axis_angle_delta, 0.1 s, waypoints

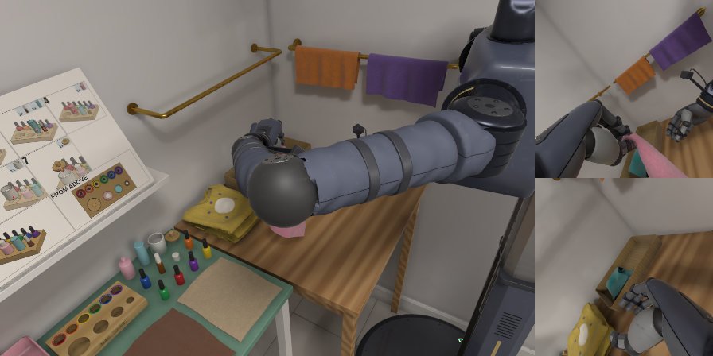R 497 -108 175, 79 55 -28, 47 -83 -30, 40, tips 15 19 124, 21 74 125, 4 75 125, -13 75 122, -27 77 109. L 512 69 352, 14 -55 -82, -21 79 -57, 0, tips 17 -38 124, 23 -52 126, 6 -48 125, -13 -47 122, -27 -48 109. Base. Camera 95 819 858, 43 -70 -58, -88 -47 -8

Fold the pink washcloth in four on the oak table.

right position: -0.7 -0.4 0.0; rotation: -0.69 -0.25 -0.68 1.7; gripper: 4.1; thumb: 0.0 0.0 0.0; index: 0.0 0.2 0.0; middle: 0.0 0.0 0.0; ring: 0.0 0.0 0.0; little: 0.0 0.0 0.0
left position: 0.3 -0.3 0.0; rotation: 0.03 0.24 0.97 5.1; thumb: 0.4 -4.1 -2.4; index: -0.5 2.7 -1.4; middle: -0.1 1.1 -0.7; ring: 0.0 -0.1 0.0; little: 0.0 -0.1 0.0
base: 0.0 0.0 0.0
